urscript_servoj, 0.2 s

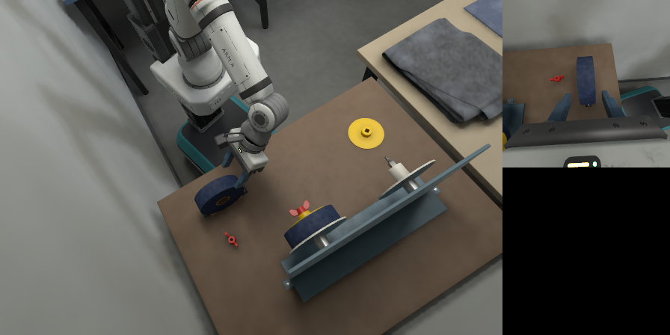R joints 12 18 108 -40 61 113, 502 -225 985, -13 -55 -83, -97 23 0, 58. Torso joints 420. Camera 804 -323 1729, -34 18 -92, 69 71 -12
servoj([0.2137, 0.3221, 1.8830, -0.6992, 1.0720, 1.9749])
rq_move(120)
set_torso([0.420])

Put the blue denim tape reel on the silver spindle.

servoj([0.2264, 0.3281, 1.8927, -0.7027, 1.0568, 1.9832])
